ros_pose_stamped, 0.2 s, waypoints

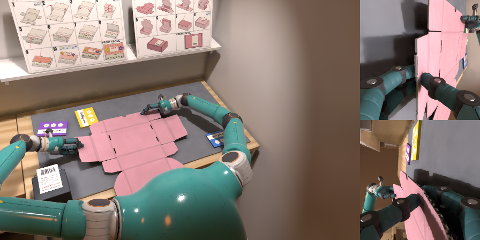R 649 -120 61, 12 96 -26, 14 -28 -95, 0, tips 0 -8 141, 12 9 144, -12 9 144. L 531 217 77, 12 -83 -55, -17 -56 81, 0, tips 0 8 145, 12 -8 146, -12 -6 146. Base. Camera -293 276 1024, 60 -40 -69, -44 -89 13
right_pose: {position: {x: 0.6488, y: -0.1199, z: 0.0605}, orientation: {x: -0.795, y: -0.020, z: -0.092, w: 0.599}}
right_gripper: {position: 0.0000}
right_thumb: {thumb_x: 0.0000, thumb_y: -0.0076, thumb_z: 0.1415}
right_index: {index_x: 0.0115, index_y: 0.0090, index_z: 0.1437}
right_middle: {middle_x: -0.0115, middle_y: 0.0085, middle_z: 0.1436}
left_pose: {position: {x: 0.5308, y: 0.2169, z: 0.0767}, orientation: {x: 0.879, y: -0.048, z: 0.094, w: 0.465}}
left_gripper: {position: 0.0000}
left_thumb: {thumb_x: 0.0000, thumb_y: 0.0077, thumb_z: 0.1449}
left_index: {index_x: 0.0115, index_y: -0.0076, index_z: 0.1459}
left_middle: {middle_x: -0.0115, middle_y: -0.0062, middle_z: 0.1464}
base: {forward: 0.0000, left: 0.0000, turn_left: 0.000}

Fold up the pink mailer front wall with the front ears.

right_pose: {position: {x: 0.6488, y: -0.1204, z: 0.0605}, orientation: {x: -0.796, y: -0.019, z: -0.090, w: 0.598}}
right_gripper: {position: 0.0001}
right_thumb: {thumb_x: 0.0000, thumb_y: 0.0011, thumb_z: 0.1383}
right_index: {index_x: 0.0115, index_y: 0.0009, index_z: 0.1419}
right_middle: {middle_x: -0.0115, middle_y: 0.0010, middle_z: 0.1416}
left_pose: {position: {x: 0.5308, y: 0.2170, z: 0.0768}, orientation: {x: 0.879, y: -0.047, z: 0.094, w: 0.464}}
left_gripper: {position: 0.0002}
left_thumb: {thumb_x: 0.0000, thumb_y: -0.0094, thumb_z: 0.1358}
left_index: {index_x: 0.0115, index_y: 0.0072, index_z: 0.1390}
left_middle: {middle_x: -0.0115, middle_y: 0.0068, middle_z: 0.1408}
base: {forward: 0.0000, left: -0.0001, turn_left: 0.000}
